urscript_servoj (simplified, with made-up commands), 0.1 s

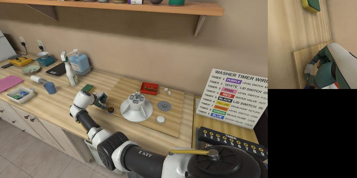R joints 43 -14 45 -53 -71 30, 625 -203 930, -18 -44 -88, 93 -38 0, 12, tips 15 27 124, 15 65 125, 6 43 74, -10 40 66, -22 39 60. Torso joints 424. Base. Head -35 40. Camera 64 -51 1537, 62 -44 -65, -57 -82 0
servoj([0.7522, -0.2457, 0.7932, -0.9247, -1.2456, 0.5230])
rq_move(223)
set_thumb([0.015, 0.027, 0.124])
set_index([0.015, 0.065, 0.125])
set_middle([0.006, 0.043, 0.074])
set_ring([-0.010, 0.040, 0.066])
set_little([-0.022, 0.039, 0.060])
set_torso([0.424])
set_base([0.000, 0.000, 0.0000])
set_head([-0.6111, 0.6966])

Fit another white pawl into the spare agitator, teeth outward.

servoj([0.7467, -0.2490, 0.8413, -0.9176, -1.2725, 0.4883])
rq_move(255)
set_thumb([0.016, 0.039, 0.121])
set_index([0.017, 0.055, 0.123])
set_middle([0.006, 0.043, 0.071])
set_ring([-0.010, 0.040, 0.063])
set_little([-0.021, 0.039, 0.057])
set_base([0.000, 0.000, -0.0003])
